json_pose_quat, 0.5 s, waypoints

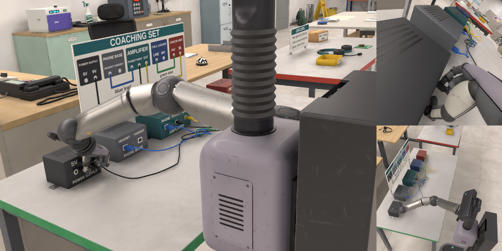R 659 -184 27, 26 -1 -97, -5 -100 0, 14, tips 14 21 91, 14 58 91, 5 37 60, -8 34 57. Base. Camera -221 544 546, 55 -76 -34, -82 -57 -6
{"arm": {"position": [0.659, -0.184, 0.027], "rotation": [0.001, 0.991, -0.025, 0.129], "gripper": 0.014, "thumb": [0.014, 0.021, 0.091], "index": [0.014, 0.058, 0.091], "middle": [0.005, 0.037, 0.060], "ring": [-0.008, 0.034, 0.057]}, "base": [0.000, 0.000, 0.000]}

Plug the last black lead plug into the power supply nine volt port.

{"arm": {"position": [0.659, -0.189, 0.027], "rotation": [0.001, 0.991, -0.026, 0.132], "gripper": 0.019, "thumb": [0.013, 0.018, 0.090], "index": [0.014, 0.061, 0.091], "middle": [0.005, 0.040, 0.066], "ring": [-0.008, 0.034, 0.056]}}
